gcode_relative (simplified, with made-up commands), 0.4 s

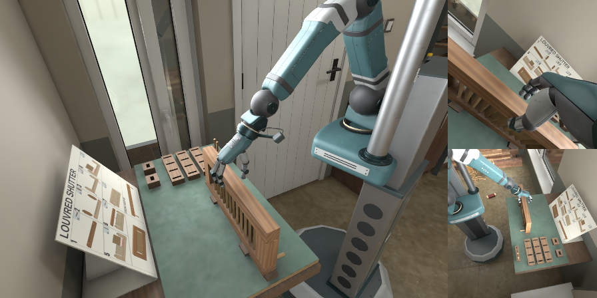R 188 525 199, -1 0 -100, 28 96 0, 56, tips 15 11 124, 22 82 125, 4 82 126. Base. Camera -226 881 649, 66 -53 -53, -65 -76 -5

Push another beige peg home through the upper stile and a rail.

G91 G1 X16.8 Y-4.4 Z32.8 A-0.6 B-1.3 C-0.7 S56.3
